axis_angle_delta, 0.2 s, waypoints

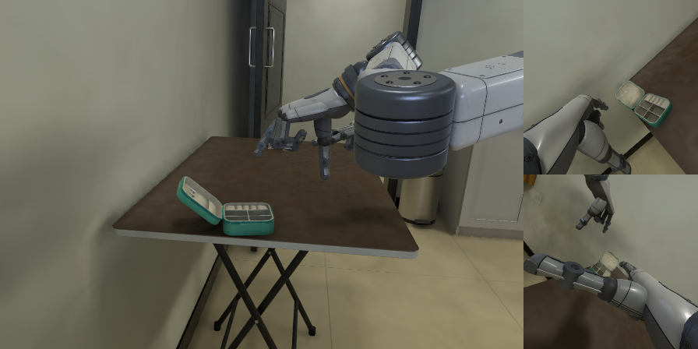R 438 75 111, 14 31 -94, 38 86 34, 96, tips 122 1 32, 27 144 96, 5 153 102, -9 32 68, -27 32 60. L 388 314 169, 16 13 -98, -79 -57 -21, 72, tips 15 12 123, 15 -106 123, 6 -44 74, -10 -40 66, -21 -39 59. Camera -88 765 348, 74 -60 -30, -63 -78 3

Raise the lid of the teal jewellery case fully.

done
